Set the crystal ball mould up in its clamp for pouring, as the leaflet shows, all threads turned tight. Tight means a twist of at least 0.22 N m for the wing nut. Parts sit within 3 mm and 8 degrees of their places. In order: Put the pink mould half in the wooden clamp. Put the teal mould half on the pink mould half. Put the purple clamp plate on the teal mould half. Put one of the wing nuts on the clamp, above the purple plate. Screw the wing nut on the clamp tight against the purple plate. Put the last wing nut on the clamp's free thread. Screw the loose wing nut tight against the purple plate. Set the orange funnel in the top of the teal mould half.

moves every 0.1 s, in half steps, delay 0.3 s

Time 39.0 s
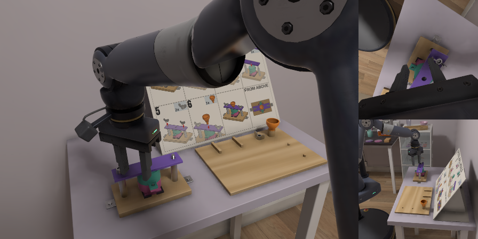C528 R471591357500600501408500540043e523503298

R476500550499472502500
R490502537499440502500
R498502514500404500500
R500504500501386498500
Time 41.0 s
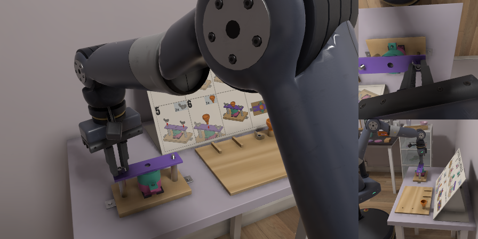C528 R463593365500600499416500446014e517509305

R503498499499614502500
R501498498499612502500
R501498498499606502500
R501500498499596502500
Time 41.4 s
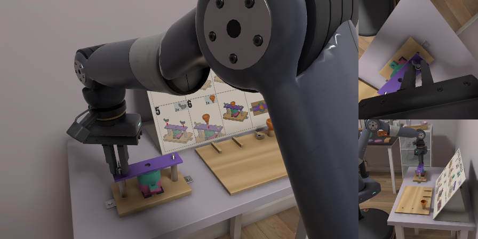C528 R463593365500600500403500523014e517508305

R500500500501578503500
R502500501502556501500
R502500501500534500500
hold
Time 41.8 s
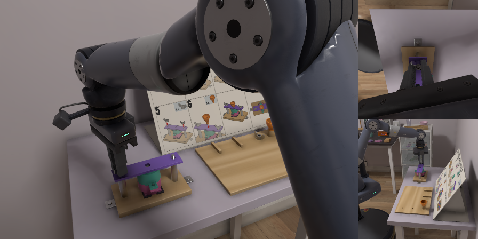C528 R463592365500600500447500585014e517508305

hold
R500500500501508503513
hold
R503498499500504500500
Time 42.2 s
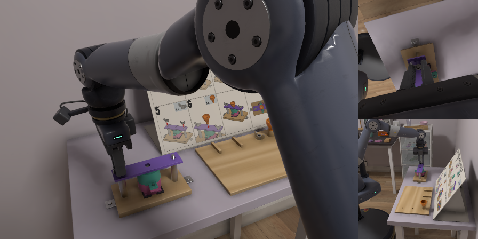C528 R463592365501600500457501590015e516509305

hold
hold
hold
R506474501
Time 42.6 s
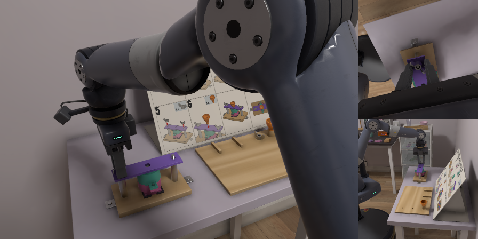C528 R463592365500600500460500592028e517508305

R516450507500500500524
R545450526500498500500
R575468544500494500500
R596490555500492500500
R603512558500492500500
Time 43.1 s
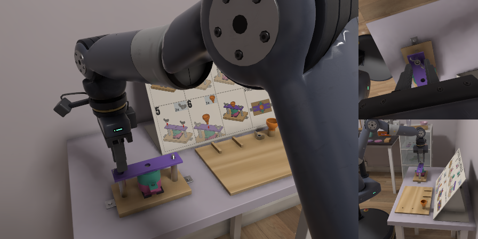C528 R465586367500600500460500592035e520507304

R602522560500494500500
R602524560501494498500
R604524561501492498500
R603524558501492498500
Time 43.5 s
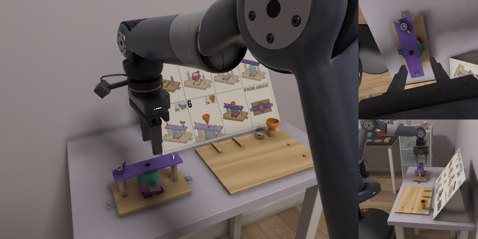C528 R483585377500600500455500590052e526506307

R601522558503492499500
R601522558502492501500
R603522558500494500500
R604524561501494498500
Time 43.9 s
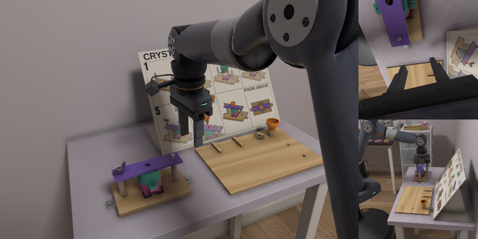C528 R505590390500600499451500587052e533508314

R600522557501492498500
R601522558501492498500
R598522556501494498500
R591520551500494500500
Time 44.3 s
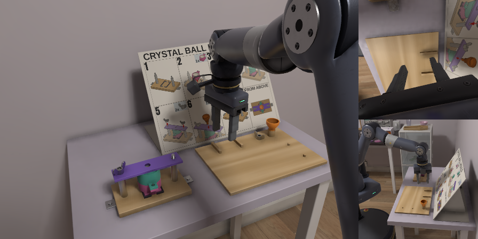C528 R527596403500600500446500584052e541513323

R569514537
R546510525503498499500
R523504512503498499500
hold
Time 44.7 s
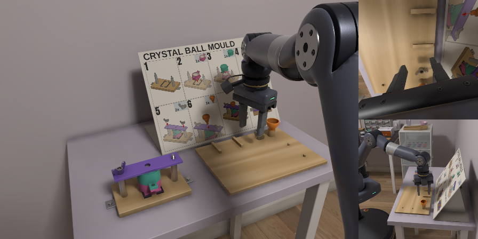C528 R550601417499600499441500581052e552524335

hold
hold
hold
R498514499
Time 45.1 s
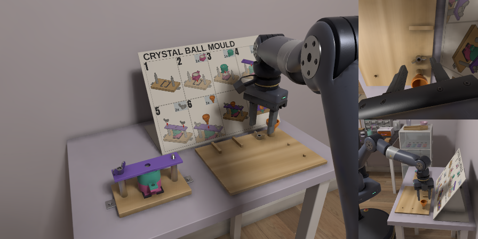C528 R555602419500600500440500580052e553526337

R496528500
R498534499
R501526498500498500500
R501516498
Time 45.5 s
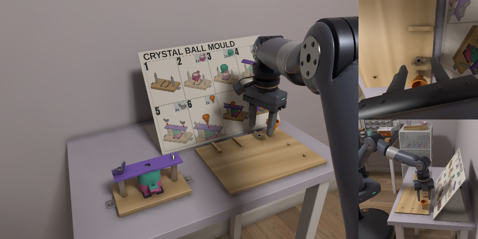C528 R554605420500600500440500580052e553527337

R501504498500500500500
hold
R501498498500500500474
hold
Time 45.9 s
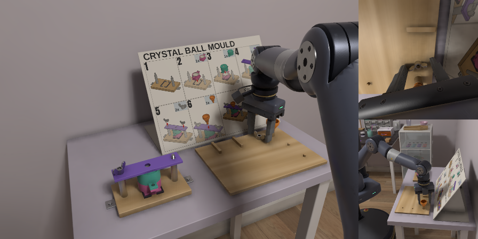C528 R554609420500600500440500580052e553528338

hold
hold
hold
hold
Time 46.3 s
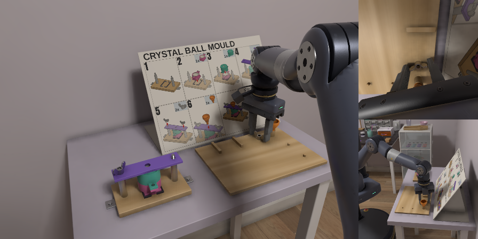C528 R554609420500600500440500580038e552528338

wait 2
R491478492500490500500
R476460481500476500500
R451454463501450498500
R431458448501428498500
R415460439498414499500
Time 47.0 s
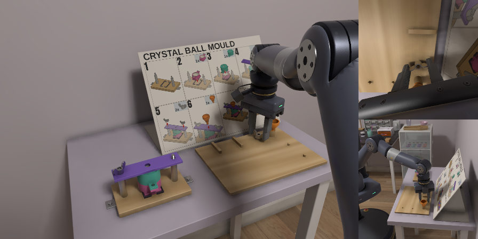C528 R551605418500600500433500574037e551525336

R414466438498412499500
R412468437498410499500
R411464435498408499500
R411464435498408499500
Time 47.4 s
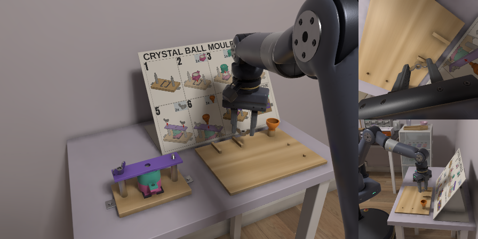C528 R537598408501600500405501531037e546517328

R411466435500408500500
R413468435500410500500
R413468435498410499500
R415472439498412499500
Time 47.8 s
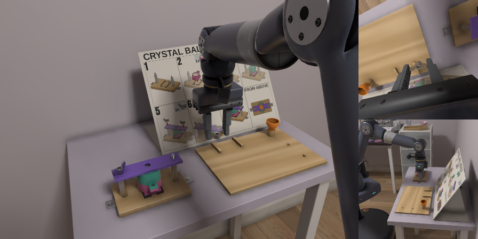C528 R514590392501600500411501455037e537507314

R426482446498422499500
R446500459500442500500
R469514476500466500500
R488512488
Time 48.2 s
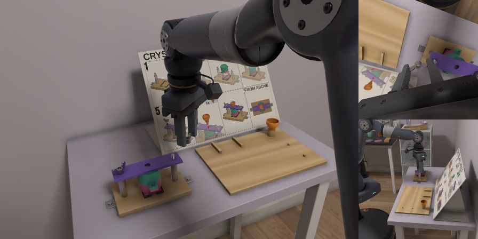C528 R496585379501600500457501410037e531504306

R497504497499496502500
hold
hold
R502500501500502500500
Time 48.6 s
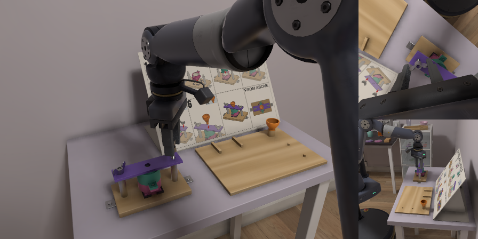C528 R492587376501600500471501404037e530504305

R502504501
R502508501
R502510501
R503514499
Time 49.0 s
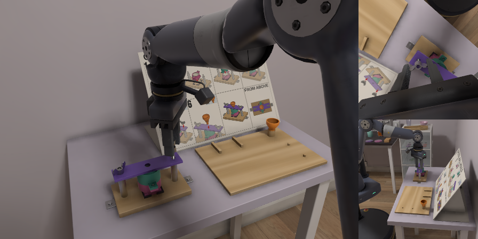C528 R492588376501600500471500404037e530504305

R501514498
R501510498
hold
hold
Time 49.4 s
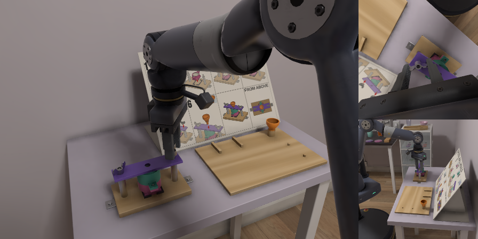C528 R492590376501600500471500404037e529504306

R503500499501548503500
R503500499501598503500
R503500499499614502500
R503500499499614502500
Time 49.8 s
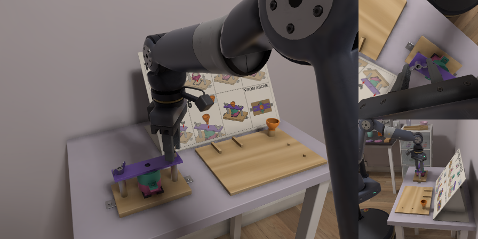C528 R492591376500600500466500406037e529505306

R501500498499614502500
R501500498499614502500
R501500498501616503500
R501500498501614503500
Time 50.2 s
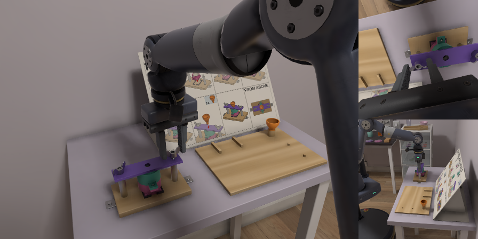C528 R492591376500600500407500463037e529504306

R503500499500614504500
R503498499500618504500
R503498499501616503500
R503498499501616503500
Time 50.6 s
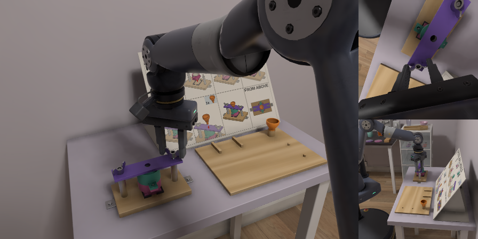C528 R492591376501600500412501548037e529505306

R503498499501616503500
R503498499501614503500
R503498499502616501500
R503498499502608501510
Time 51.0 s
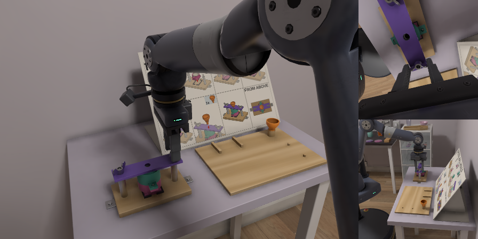C528 R491591376500600499480501598037e529505306

R503498499500566500506
R503498499500522500500
hold
R502498496502498501500
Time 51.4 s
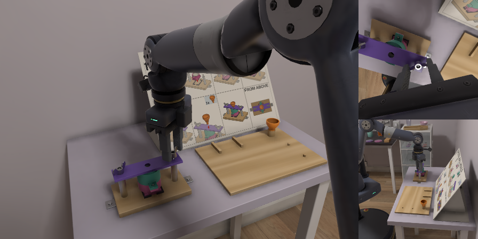C528 R492591376500600499559501581044e529505306

R513494486502490501500
R521490472500484500500
R506492452500482500500
R483498440500480500500
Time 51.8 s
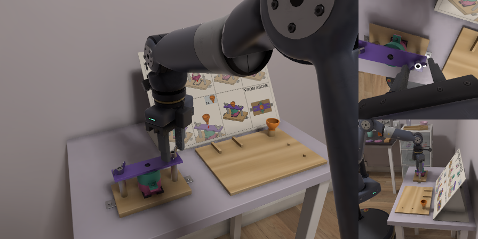C528 R492591376500600500559500581043e530504306

R465498461500478500500
R456498491500480500500
R459500519500480500500
R470500533500480500500
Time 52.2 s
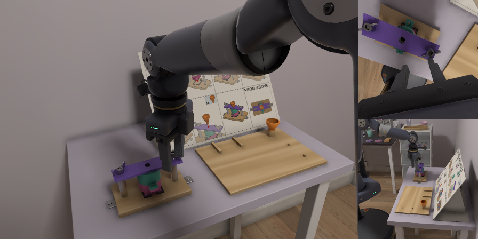C528 R491590366500600500547500588043e532501299

R496500540500480500500
R522498536500480500500
R545498522500480500500
R559500504500480500500
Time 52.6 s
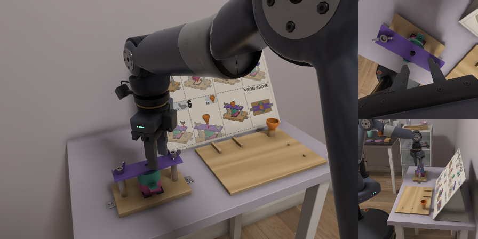C528 R484590371500600500531500595043e527504304

R558500482502480501500
R545498467500482500500
R520498459501482498500
R493500460501480498500
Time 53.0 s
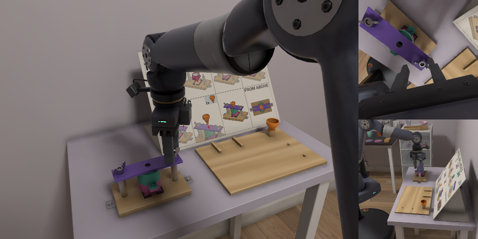C528 R493590374500600500518501598043e530504305

R468500468500480500500
R454498486500480500500
R455498509500480500500
R463500525500480500500
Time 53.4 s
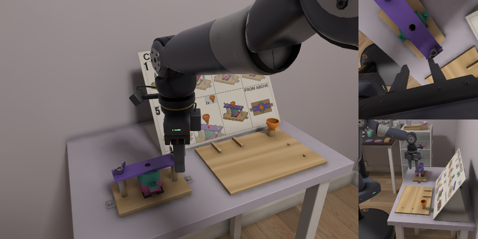C528 R495590366500600500503500600044e533500298

R493500536500480500500
R519500541499480502500
R542498534499480502500
R557500520500480500500
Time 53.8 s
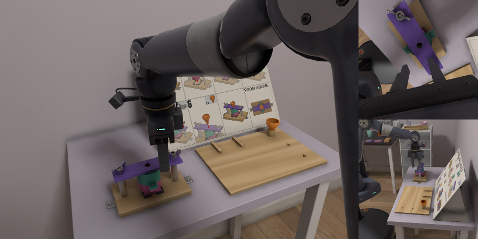C528 R487590370501600500486500599043e529503302

R560500498501482498500
R547498477501482498500
R521498463502480501500
R499500458500480500500
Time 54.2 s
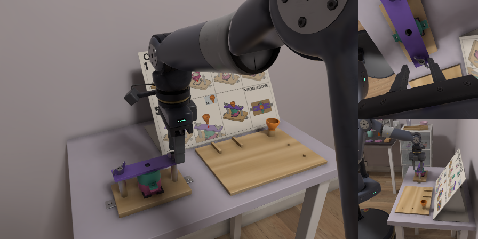C528 R497591374500600499472501596044e532503304

R473498462500480500500
R457498474500480500500
R455498498500480500500
R465500520500480500500
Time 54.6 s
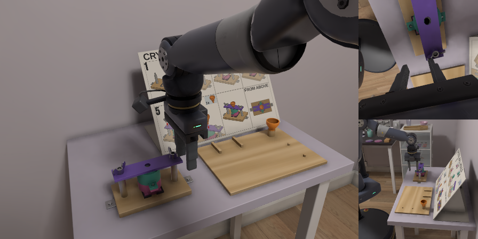C528 R498591367500600500459500591044e534500299

R488500538500480500500
R510500546500480500500
R535500544500480500500
R551498533500480500500
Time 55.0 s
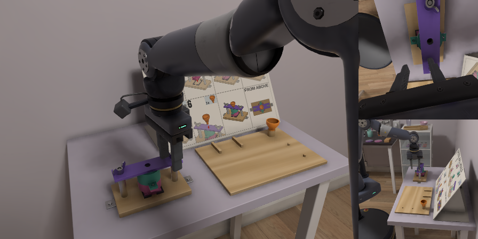C528 R490591369500600500446500584043e531501300

R556498511500480500500
R545500487500482500500
R526500466502482501500
R504498456501480498500
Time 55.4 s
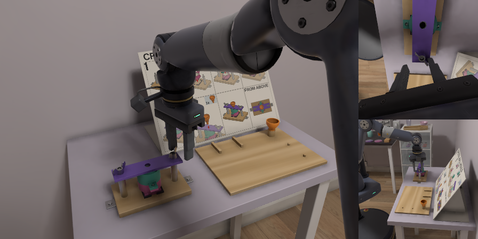C528 R499591376500600499432501573044e533503305

R478498455501480498500
R462500466500480500500
R459498489499480502500
R464498517500480500500
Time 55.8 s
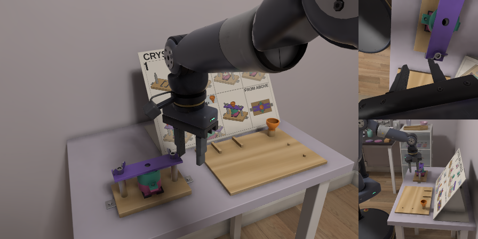C528 R500591369501600500422500563043e535500299

R475500542500480500500
R486500553500474500500
R496502540500440500500
R501502513500402500500
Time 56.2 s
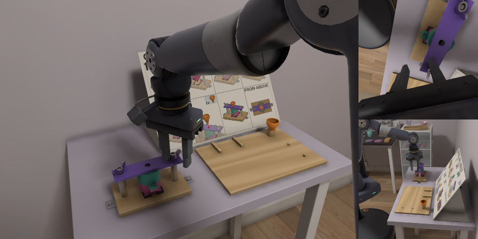C528 R492591371501600500414501550043e531502302

R502504501500386500500
R503506499501392498500
R503504499501432498500
R501500498500476500500
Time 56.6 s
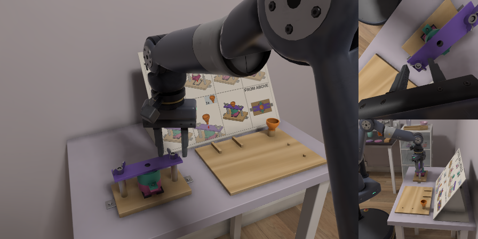C528 R492592376500600500401500489043e529505307

hold
hold
R503498499500500500460
R503498499500500500460
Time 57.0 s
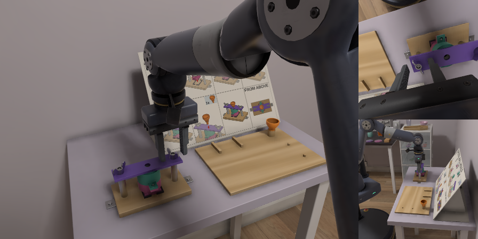C528 R492592376500600500409500460043e529505307

R501498498500500500461
hold
R501500498
hold
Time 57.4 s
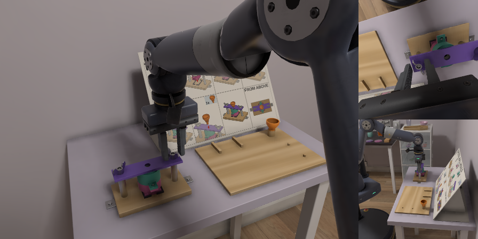C528 R492592377500600500409500460025e529505307

R503500499502508501500
R503500499502548501500
R503500499499592502500
R503500499499612502500
